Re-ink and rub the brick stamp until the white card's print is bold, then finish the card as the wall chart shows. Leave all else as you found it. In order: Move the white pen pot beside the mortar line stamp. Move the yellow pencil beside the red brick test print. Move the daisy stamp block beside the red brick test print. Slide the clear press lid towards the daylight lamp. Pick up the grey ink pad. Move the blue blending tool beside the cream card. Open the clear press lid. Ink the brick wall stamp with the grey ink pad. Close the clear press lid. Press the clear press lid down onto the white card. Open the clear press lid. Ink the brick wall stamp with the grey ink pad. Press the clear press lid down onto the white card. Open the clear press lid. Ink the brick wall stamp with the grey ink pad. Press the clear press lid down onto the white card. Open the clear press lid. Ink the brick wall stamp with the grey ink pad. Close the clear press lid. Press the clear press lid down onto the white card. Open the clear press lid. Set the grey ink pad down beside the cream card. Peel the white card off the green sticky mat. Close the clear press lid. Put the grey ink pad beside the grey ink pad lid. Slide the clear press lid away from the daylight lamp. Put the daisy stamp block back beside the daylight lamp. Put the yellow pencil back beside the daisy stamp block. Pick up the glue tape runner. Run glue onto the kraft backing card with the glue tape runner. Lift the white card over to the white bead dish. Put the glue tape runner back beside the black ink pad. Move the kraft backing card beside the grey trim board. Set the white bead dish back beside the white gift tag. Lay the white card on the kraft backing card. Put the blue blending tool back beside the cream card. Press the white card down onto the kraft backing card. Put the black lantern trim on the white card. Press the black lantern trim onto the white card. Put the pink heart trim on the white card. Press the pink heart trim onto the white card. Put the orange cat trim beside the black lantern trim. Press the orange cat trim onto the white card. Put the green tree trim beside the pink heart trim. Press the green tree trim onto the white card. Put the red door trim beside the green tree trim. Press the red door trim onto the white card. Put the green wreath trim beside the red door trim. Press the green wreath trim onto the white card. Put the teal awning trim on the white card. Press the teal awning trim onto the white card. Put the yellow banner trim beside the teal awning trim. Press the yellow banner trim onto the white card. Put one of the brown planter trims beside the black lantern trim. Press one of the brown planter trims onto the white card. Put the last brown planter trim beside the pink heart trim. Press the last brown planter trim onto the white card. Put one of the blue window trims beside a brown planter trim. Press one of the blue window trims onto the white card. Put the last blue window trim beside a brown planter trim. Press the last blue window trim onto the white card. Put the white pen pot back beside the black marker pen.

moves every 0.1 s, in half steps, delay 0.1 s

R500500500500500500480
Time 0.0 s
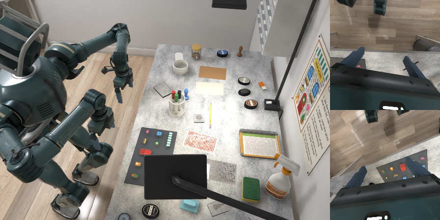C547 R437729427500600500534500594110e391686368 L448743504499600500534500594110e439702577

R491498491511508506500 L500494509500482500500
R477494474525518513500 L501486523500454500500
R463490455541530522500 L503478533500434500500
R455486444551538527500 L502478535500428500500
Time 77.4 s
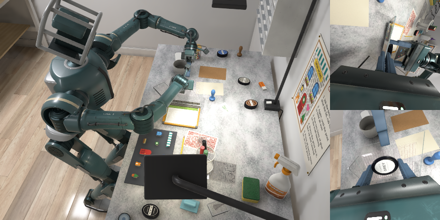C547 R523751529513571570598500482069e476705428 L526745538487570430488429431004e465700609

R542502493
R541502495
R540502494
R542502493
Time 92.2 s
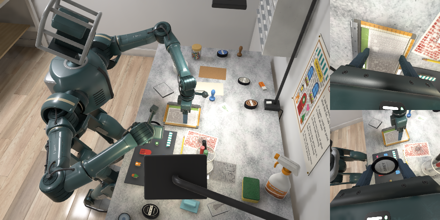C547 R486721432513571569598500482069e415698357 L523769490500600500482500402084e495689555

L500524500500500500460
L499524502500500500460
L501526503500498500460
L500526504500498500462
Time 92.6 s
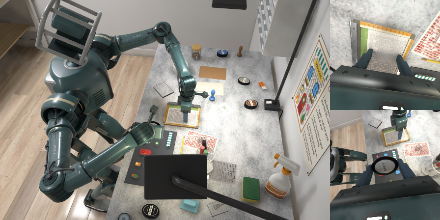C547 R486721432513571569598500482069e415698357 L523769490500600500483500402059e495689555

hold
hold
hold
hold
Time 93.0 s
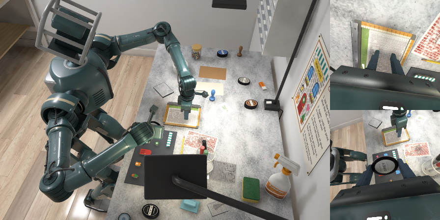C547 R486721432513571569598500482069e415698357 L523769490501600500483500401031e495689555

hold
L498522504
L498510504
L499494502502500501540
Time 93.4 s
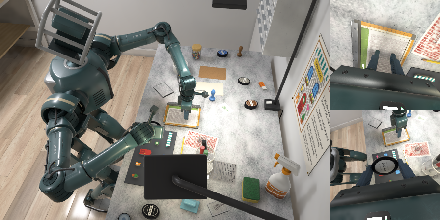C547 R486721432513571569598500482069e415698357 L523769490500600500483500401030e495689555

L502488501500500500540
L510482498498500499540
L525488495500500500540
L540494492500500500537
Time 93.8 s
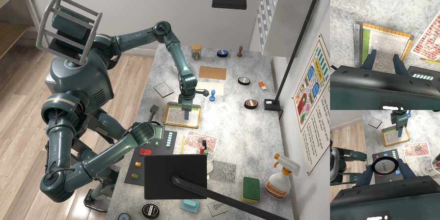C547 R486721432513571569598500482069e415698357 L526766490500600500483500401057e495688554

L540502492
L531506494
L517512498
L507516499
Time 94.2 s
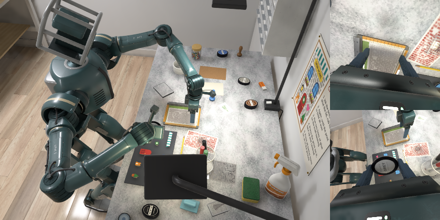C547 R486721432513571569598500482069e415698357 L532767489500600500483500401085e496691551

L502522501
L500524500
L500522500
L500524500500500500460
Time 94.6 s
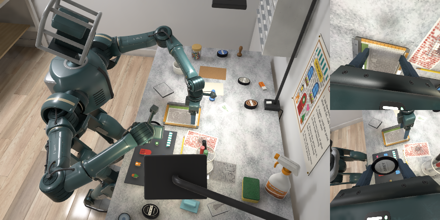C547 R486721432513571569598500482069e415698357 L532769489501600500483500401085e496692551

L500524500500500500460
L500524500500500500460
L499526502501500503460
L499526502499500502461
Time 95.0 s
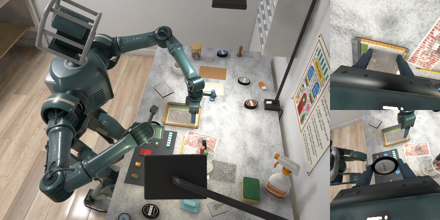C547 R486721432513571569598500482069e415698357 L533769488500600500483500401060e497692550

L497526501500500500500
hold
L497526501
hold
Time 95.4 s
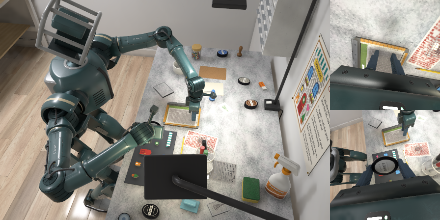C547 R486721432513571569598500482069e415698357 L533769488501600500483500401032e496692550

hold
L498522504
L498508504
L498492504502500501509
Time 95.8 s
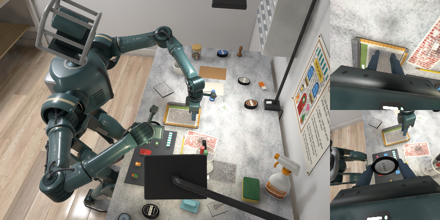C547 R486721432513571569598500482069e415698357 L533769488500600500483500401030e496692550

L495470502e496474500
L489452494503500499500
L478460486515500497500
L468480479528500494500
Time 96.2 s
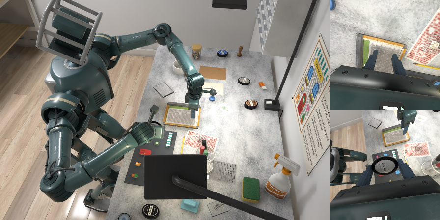C547 R486721432513571569598500482069e415698357 L530762487501600505483505402040e495686548

L460488472535500494500
L456490472535500494500
L456492472535500494500
L458492473533500493500
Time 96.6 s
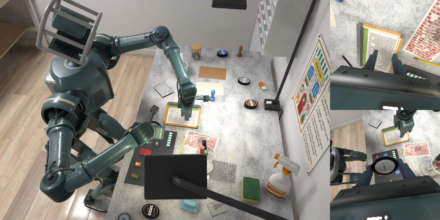C547 R486721432513571569598500482069e415698357 L522759482505595530484530406040e493683532

L461492475530500495500
L468492479524500497500
L482498488515500497500
L493500496505500498500
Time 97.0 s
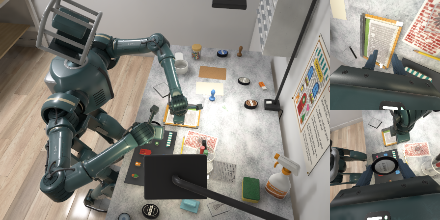C547 R486721432513571569598500482069e415698357 L515758477508588546485547413040e490683519

hold
hold
hold
L500522496
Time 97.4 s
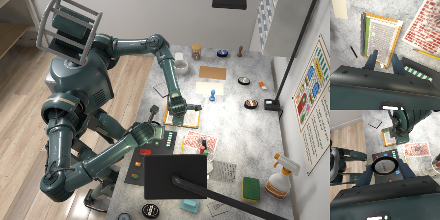C547 R486721432513571569598500482069e415698357 L515758477508588546485547413040e490683519

L499540493
L499548497
L501540503500500500500
L501528507
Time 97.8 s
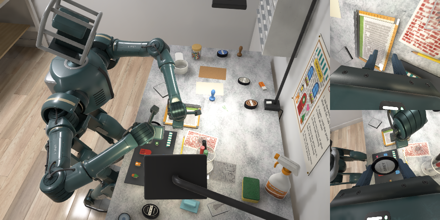C547 R486721432513571569598500482069e415698357 L515766477508588546485547413040e490688517

L502514508
L502504508
L502500508
L502500508
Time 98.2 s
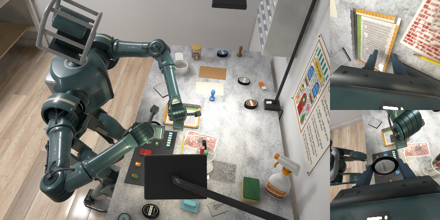C547 R486721432513571569598500482069e415698357 L515768478508588546485547413040e491688519

L502500510
hold
L501496503
L501490503503500499500
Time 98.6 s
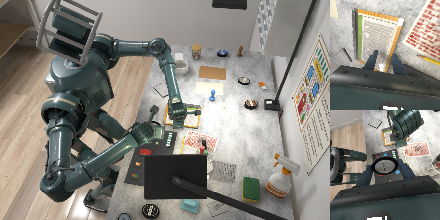C547 R486721432513571569598500482069e415698357 L516768480508588546485547413040e491688520

L501484503507500499500
L501480503513500498500
L501474503515500497500
L500468504518500496500
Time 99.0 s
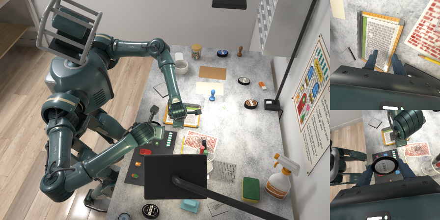C547 R486721432513571569598500482069e415698357 L516764480509584553485554417040e490687517

L501462507520500497500
L500460509522500496500
L501458512525500495500
L501460514520500497500
